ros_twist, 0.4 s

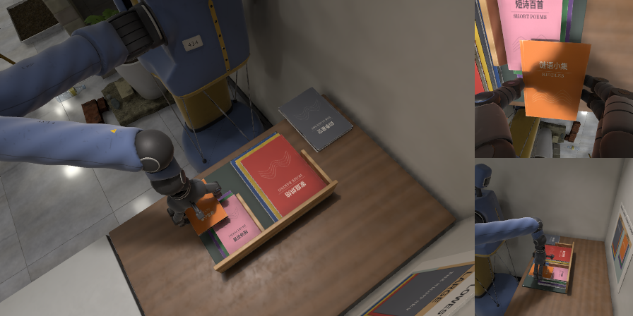R 628 -335 117, 0 7 -100, -1 -100 -7, 101, tips 0 -65 177, 15 59 178, -15 59 178. Base. Camera 959 -301 992, -41 16 -90, 55 83 -10

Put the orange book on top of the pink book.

twist: {linear: {x: 0.167, y: 0.046, z: 0.021}, angular: {x: -0.01, y: 0.00, z: 0.02}}
gripper: {position: 0.086}
thumb: {thumb_x: 0.000, thumb_y: 0.000, thumb_z: 0.000}
index: {index_x: 0.000, index_y: 0.000, index_z: 0.000}
middle: {middle_x: 0.000, middle_y: 0.000, middle_z: 0.000}
cmd_vel: {linear: {x: 0.000, y: 0.000}, angular: {z: -0.002}}
